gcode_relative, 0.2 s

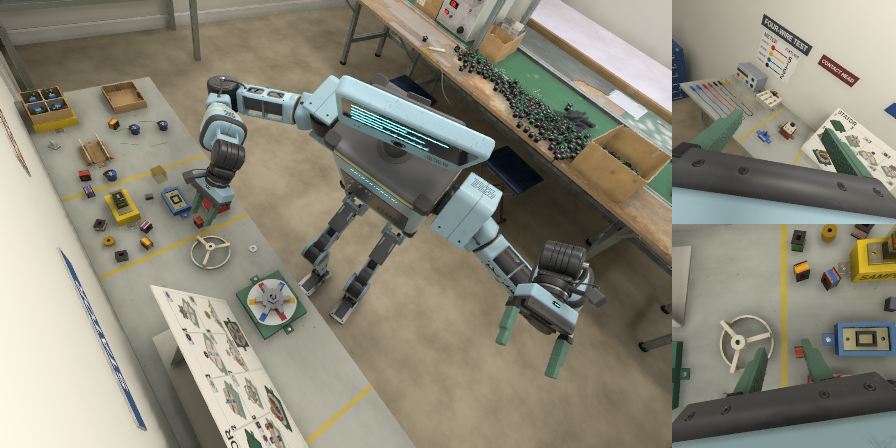R 508 -327 80, 47 -2 -88, -5 -100 -1, 47. L 426 477 388, 93 17 -32, 25 -94 22, 110. Base. Camera 878 191 968, -57 -20 -79, -59 77 23

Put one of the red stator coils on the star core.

T1 G91 G1 X-1.4 Y-16.8 Z-6.4 A-0.1 B-0.1 C-3.1 S47.5
